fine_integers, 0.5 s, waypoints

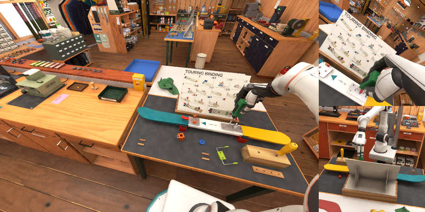R 589 -73 251, -1 0 -100, 99 14 -1, 35, tips 21 38 177, 33 95 178, 8 95 178, -15 61 79, -31 59 73. Base. Camera 17 185 700, 66 25 -70, 36 -93 0
58866,-7320,25132,-20603,-23682,126,3535,2099,3829,17650,3337,9466,17847,843,9522,17753,-1467,6103,7931,-3119,5942,7255,0,0,0

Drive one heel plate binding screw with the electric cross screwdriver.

58866,-7320,24332,-20611,-23680,123,2087,2529,7797,16254,3124,7229,17136,779,7619,16959,-1504,6158,7885,-3050,5933,7264,29,96,0
